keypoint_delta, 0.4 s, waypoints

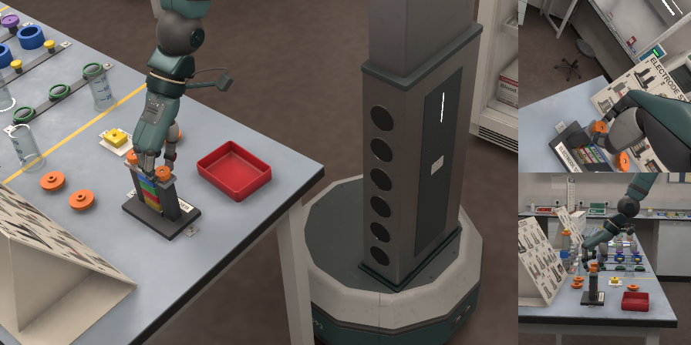R -251 842 899, -8 100 5, -51 0 -86, 8, tips 19 30 124, 15 64 125, 7 44 64. Base. Camera 1826, -7 69 72, 99 10 0

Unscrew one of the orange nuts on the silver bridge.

R538509496417482499439482509t501541478i508460477m500501499 B500500500
